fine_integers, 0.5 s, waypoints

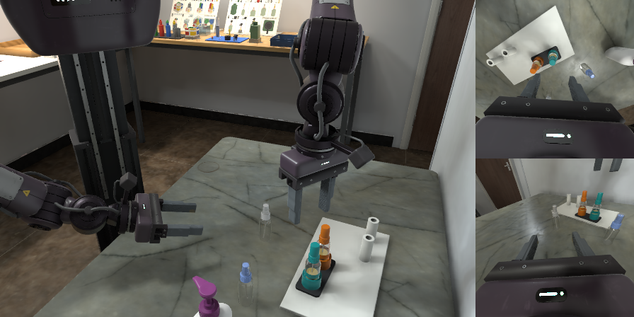R 303 101 93, 22 94 -25, 97 -23 0, 70. L 497 250 185, 0 0 -100, 2 -100 0, 58. Base. Camera 898 -110 573, -77 42 -47, 48 88 -1
30308,10137,9271,-15822,-12583,-12217,6965,49741,25019,18473,-31402,-384,27,5758,0,0,0

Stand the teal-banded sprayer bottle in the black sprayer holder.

30353,10103,9265,-15830,-12586,-12216,6965,48603,24448,20792,-31387,-383,69,7033,1,7,1
